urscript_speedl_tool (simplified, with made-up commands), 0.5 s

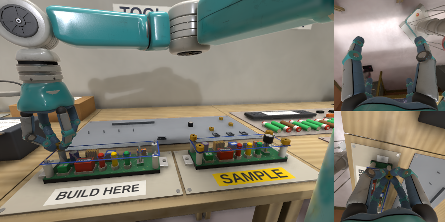R -225 149 260, 0 100 0, 44 0 90, 12, tips 0 -13 123, 12 0 122, 0 13 122, -13 0 122. L -446 -89 -215, 0 100 0, 70 0 72, 126, tips 0 73 123, 73 0 123, 0 -73 123, -73 0 123. Base. Head -46 17. Camera 1059, 0 29 96, 100 0 0

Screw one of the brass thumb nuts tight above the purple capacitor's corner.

right: speedl(in_tool([0.000, 0.000, -0.007, 0.00, 0.00, -0.80]), a=5)
right: rq_move(214)
right: set_thumb([0.000, -0.014, 0.003])
right: set_index([0.014, 0.000, 0.004])
right: set_middle([0.000, 0.013, 0.004])
right: set_ring([-0.014, 0.000, 0.004])
left: speedl(in_tool([0.000, 0.000, 0.000, 0.00, 0.00, 0.00]), a=5)
left: rq_move(0)
left: set_thumb([0.000, 0.000, 0.000])
left: set_index([0.000, 0.000, 0.000])
left: set_middle([0.000, 0.000, 0.000])
left: set_ring([0.000, 0.000, 0.000])
set_base([0.000, 0.000, 0.000])
set_head([0.00, 0.00])
